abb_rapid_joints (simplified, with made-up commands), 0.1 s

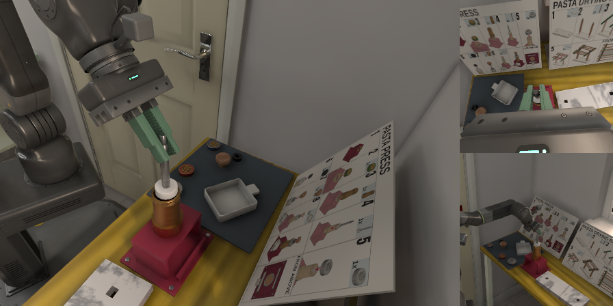R joints 67 13 77 0 53 0, 213 -525 271, 24 -56 -79, -92 -39 0, 12. Torso joints 266. Base. Camera 88 -800 515, 53 57 -63, 79 -61 11
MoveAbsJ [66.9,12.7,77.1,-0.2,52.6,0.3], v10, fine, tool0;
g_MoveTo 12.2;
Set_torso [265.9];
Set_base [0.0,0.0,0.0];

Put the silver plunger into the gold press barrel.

MoveAbsJ [66.9,13.1,79.9,-0.2,49.3,0.2], v150, fine, tool0;
g_MoveTo 0.0;
Set_base [0.0,-0.2,0.0];
